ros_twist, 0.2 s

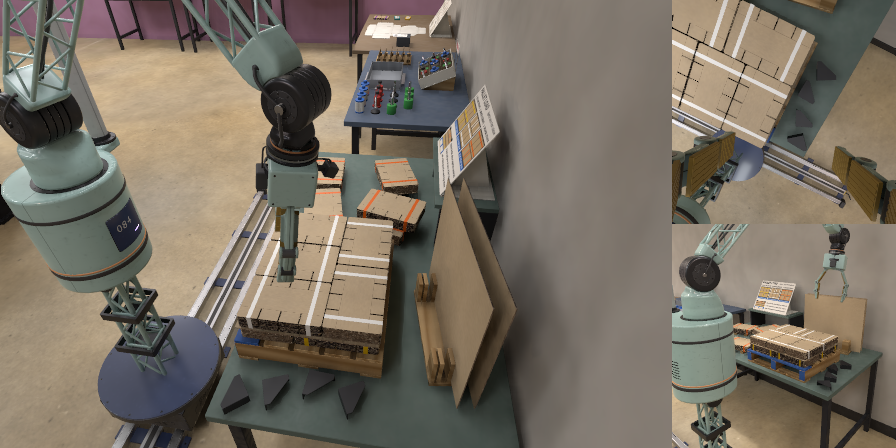R 711 -222 481, -18 2 -98, 30 -95 -8, 135. Base. Camera 942 -820 1055, -15 76 -63, 98 17 -3

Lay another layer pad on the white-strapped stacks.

twist: {linear: {x: 0.189, y: 0.100, z: -0.006}, angular: {x: -0.21, y: 0.13, z: 0.69}}
gripper: {position: 0.123}
cmd_vel: {linear: {x: 0.000, y: 0.000}, angular: {z: 0.00}}
